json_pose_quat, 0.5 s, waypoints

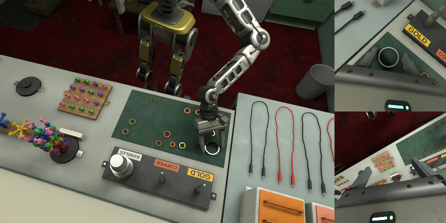R 402 35 401, 0 0 -100, 0 100 0, 110. L 493 519 25, 50 50 -71, 71 -71 0, 69. Base. Camera 799 484 759, -42 -24 -88, -51 86 1
{"right": {"position": [0.402, 0.035, 0.401], "rotation": [0.000, 0.000, 1.000, 0.000], "gripper": 0.110}, "left": {"position": [0.493, 0.519, 0.025], "rotation": [0.145, -0.855, -0.353, -0.352], "gripper": 0.069}, "base": [0.000, 0.000, 0.000]}

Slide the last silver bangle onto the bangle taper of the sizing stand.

{"left": {"position": [0.493, 0.520, 0.016], "rotation": [0.146, -0.854, -0.353, -0.352]}}
